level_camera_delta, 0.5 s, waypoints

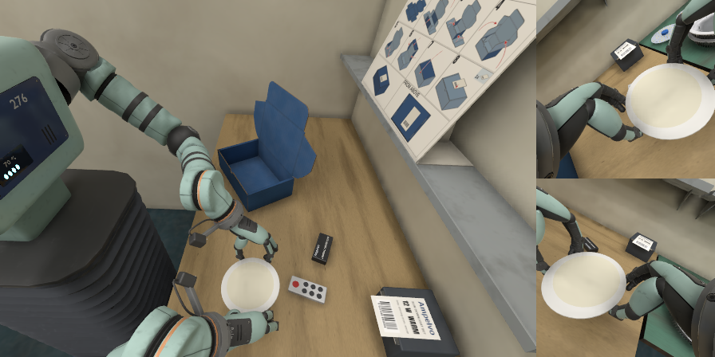R -16 502 153, 0 91 41, 100 0 -1, 40, tips 12 13 104, 18 66 105, 3 66 105. L -13 500 270, 0 98 -18, -100 0 1, 40, tips 12 -13 105, 18 -66 105, 3 -65 105. Base. Camera 1405, 2 68 73, 100 -3 0

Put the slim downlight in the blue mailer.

R513483567500500500499t502501501i501500500m500501500 L512484565500500500498t504498500i500501500m500500500 B500500500
